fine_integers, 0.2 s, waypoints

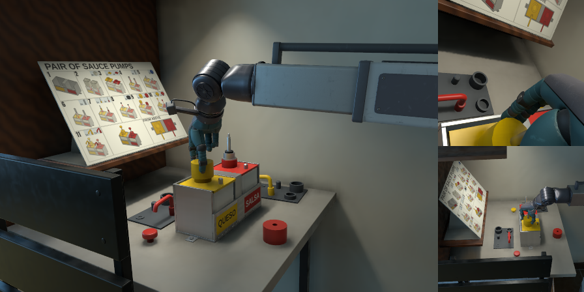R 763 -106 168, 1 0 -100, 61 -79 0, 50, tips 15 10 122, 24 73 123, 7 78 123, -8 31 78, -18 32 70. Base. Camera 385 603 388, 40 -89 -22, -91 -41 -3
76309,-10617,16824,-29724,-10128,-164,4998,1465,1031,12223,2434,7255,12343,685,7803,12272,-830,3098,7817,-1791,3213,7013,0,0,0

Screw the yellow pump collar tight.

76318,-10740,16832,-31271,-3185,-34,3121,1565,2831,11923,2334,6556,12143,585,7003,12072,-831,2998,7417,-1691,3113,6713,7,-1,0
